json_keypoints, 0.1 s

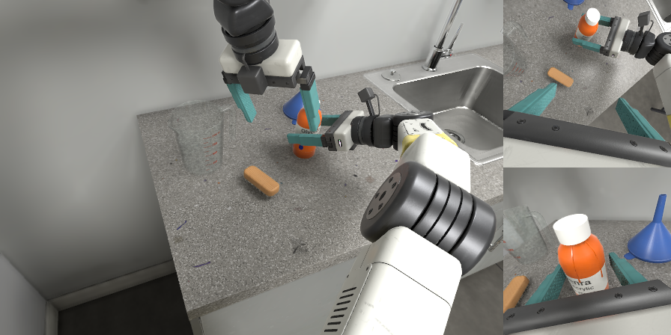R 850 -36 978, 24 88 -40, 97 -26 0, 79. L 640 -28 1153, 29 -23 -93, -13 -97 20, 110. Camera 180 -138 1485, 68 24 -70, 35 -94 2
{"right": {"points": [821.1, -141.7, 1026.9, 801.8, -22.8, 978.4, 897.6, -48.7, 978.3]}, "left": {"points": [605.3, -0.6, 1264.4, 631.6, -91.5, 1166.0, 648.3, 34.7, 1139.7]}}

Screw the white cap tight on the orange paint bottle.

{"right": {"points": [820.4, -144.3, 1027.9, 801.1, -25.4, 979.4, 897.0, -51.3, 979.3]}, "left": {"points": [605.1, -0.4, 1264.3, 631.4, -91.3, 1166.0, 648.1, 34.9, 1139.6]}}
